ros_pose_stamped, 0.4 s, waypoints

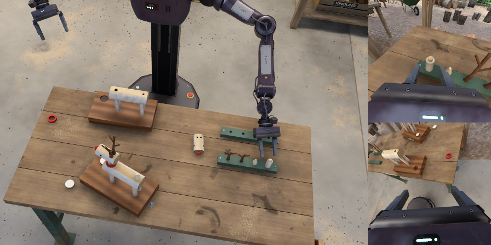R 318 -455 261, 52 44 -73, 32 -89 -31, 110. L 667 595 70, 84 23 -50, 26 -96 0, 49. Base. Camera 1550 259 1547, -55 -3 -83, -15 99 6
right_pose: {position: {x: 0.3184, y: -0.4553, z: 0.2615}, orientation: {x: -0.925, y: -0.106, z: -0.303, w: 0.204}}
right_gripper: {position: 0.1100}
left_pose: {position: {x: 0.6667, y: 0.5951, z: 0.0705}, orientation: {x: -0.858, y: -0.116, z: -0.496, w: 0.065}}
left_gripper: {position: 0.0491}
base: {forward: 0.0000, left: 0.0000, turn_left: 0.000}

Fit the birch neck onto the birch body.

right_pose: {position: {x: 0.3188, y: -0.4553, z: 0.2613}, orientation: {x: -0.924, y: -0.106, z: -0.304, w: 0.205}}
left_pose: {position: {x: 0.7038, y: 0.6042, z: 0.0495}, orientation: {x: -0.858, y: -0.116, z: -0.495, w: 0.065}}
base: {forward: 0.0001, left: 0.0000, turn_left: 0.000}
